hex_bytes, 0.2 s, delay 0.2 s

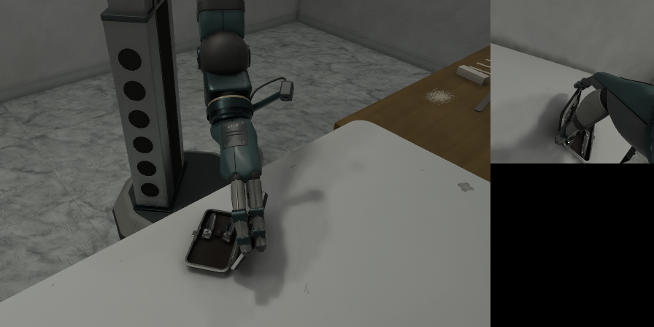R 26 402 398, 21 94 -26, -6 -25 -97, 96, tips 7 -5 124, 22 114 121, 5 122 117. Camera 451, 2 61 79, 100 -3 0

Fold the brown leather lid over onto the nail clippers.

82B80B8027E385A85D068800800800800800800800800800
